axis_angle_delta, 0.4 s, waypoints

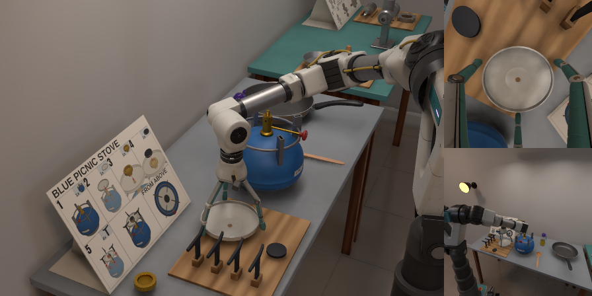R 473 -266 41, 0 0 -100, 98 -22 0, 175, tips 0 -96 199, 83 48 200, -84 48 199. Base. Camera 309 1016 1089, 12 -84 -53, -99 -15 1

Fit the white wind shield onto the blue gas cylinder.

position: 0.0 -0.1 -0.2; rotation: -0.26 -0.96 -0.12 0.1; gripper: 16.6; thumb: 0.0 0.9 0.0; index: -0.7 -0.4 0.0; middle: 0.8 -0.5 0.0
base: 0.0 0.0 0.0
